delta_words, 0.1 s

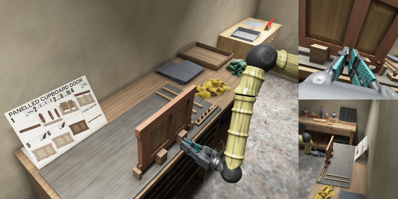R 173 827 722, -75 1 66, 66 0 75, 11. Base. Camera 918, 0 61 79, 100 0 0

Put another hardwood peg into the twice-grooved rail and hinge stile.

R left 11 down 1 away 8 tipaway 0 close 11 B500500500
